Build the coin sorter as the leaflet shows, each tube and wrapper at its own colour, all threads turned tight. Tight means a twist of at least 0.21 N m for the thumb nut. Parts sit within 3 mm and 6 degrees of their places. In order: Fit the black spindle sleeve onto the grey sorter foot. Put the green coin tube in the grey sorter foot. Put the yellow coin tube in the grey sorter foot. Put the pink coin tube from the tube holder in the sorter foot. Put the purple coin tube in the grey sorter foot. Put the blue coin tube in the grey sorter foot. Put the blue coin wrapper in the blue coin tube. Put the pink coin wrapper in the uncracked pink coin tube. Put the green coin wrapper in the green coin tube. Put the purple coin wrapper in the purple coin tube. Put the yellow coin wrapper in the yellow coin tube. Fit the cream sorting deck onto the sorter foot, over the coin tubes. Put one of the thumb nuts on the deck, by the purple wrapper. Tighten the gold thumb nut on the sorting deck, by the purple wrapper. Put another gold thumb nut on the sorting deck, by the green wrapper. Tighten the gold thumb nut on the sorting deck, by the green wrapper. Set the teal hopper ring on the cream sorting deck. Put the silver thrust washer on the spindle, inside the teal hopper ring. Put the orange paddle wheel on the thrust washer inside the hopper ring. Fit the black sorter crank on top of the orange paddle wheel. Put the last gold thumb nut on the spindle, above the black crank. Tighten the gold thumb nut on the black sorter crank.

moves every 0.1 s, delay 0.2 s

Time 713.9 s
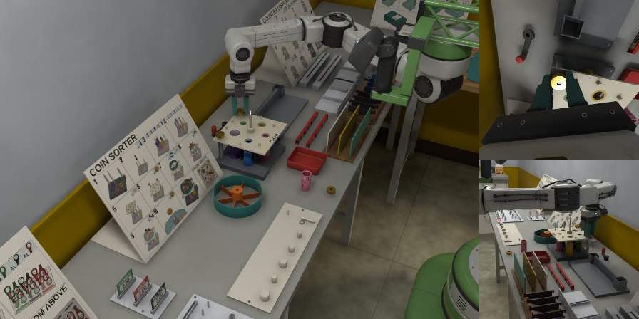C539 R495747623500600500599500485026e572686651

R500500500500546500506
R500500500500535500500
R500500500500520500500
hold
hold
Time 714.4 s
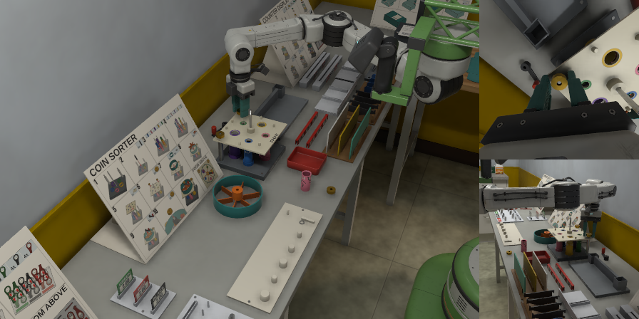C539 R495748623500600500557500418032e572685651

hold
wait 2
R500499500500487500500
R500499499500472500500
R500500499500459500500
R500500500500449500500
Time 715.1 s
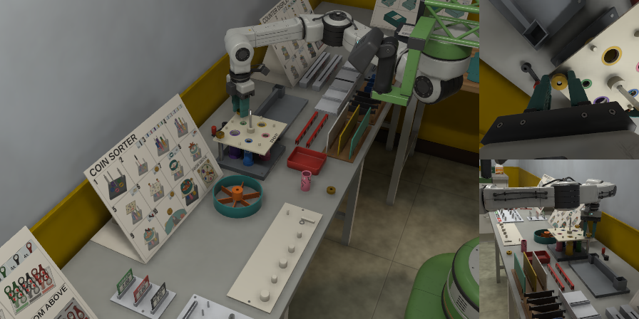C539 R495747623500600500561500420032e572685651

R500500500500445500500
R501499500500444500500
R501499500500444500500
R500500500500444500500
R500500500500444500500
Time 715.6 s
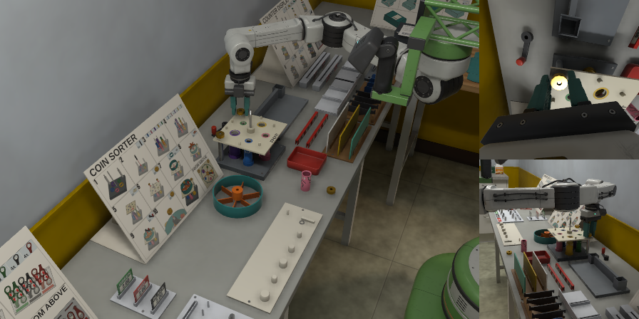C539 R495747623500600500600500499032e572686651

R500500500500445500500
R500499500500445500500
R500500500500444500500
R500500500500444500500
R500499500500444500500
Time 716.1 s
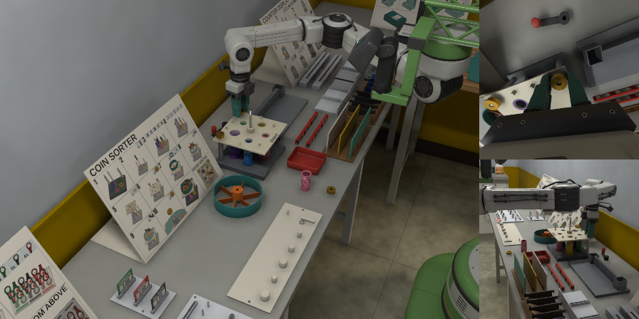C539 R495747623500600500552500586032e572687651

R500499499500444500500
R501500499500444500500
R501500500500444500500
R500499501500444500500
R500499500500445500500
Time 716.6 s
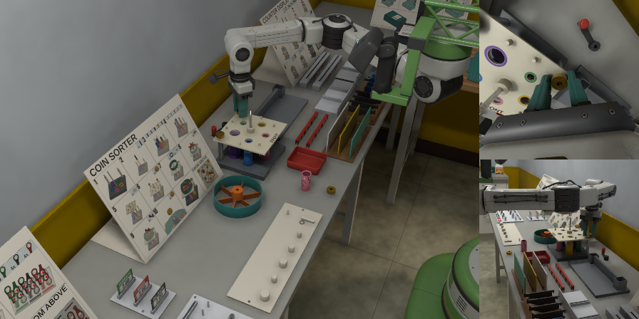C539 R495748622500600500452500588032e572687651

R500500500500445500500
R500500500500444500500
R500500500500444499500
R500500500500444499500
R500500500500446500486
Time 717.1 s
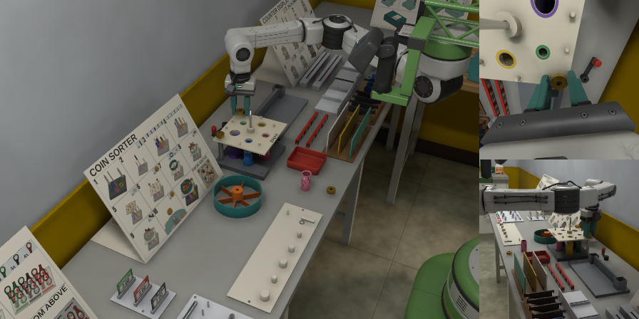C539 R495747623500600500400500503032e572688651

R501499500500454500500
R501499499500467500500
R500499499500494500500
R500500500500520500500
R500500500500540500500e500503500
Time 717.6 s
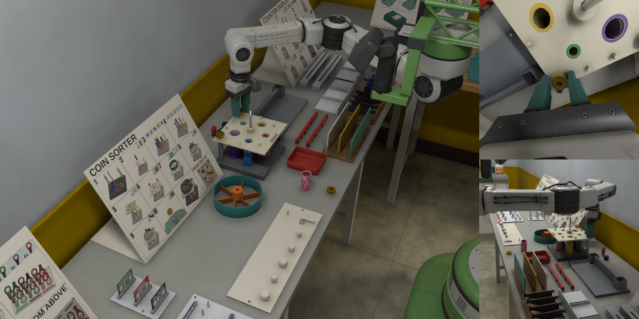C539 R495747623500600500433500425029e572688651

R500500500500551500500
R500500500500555500500
R500500500500556500490
R500500500500556500500
R500500500500556500500
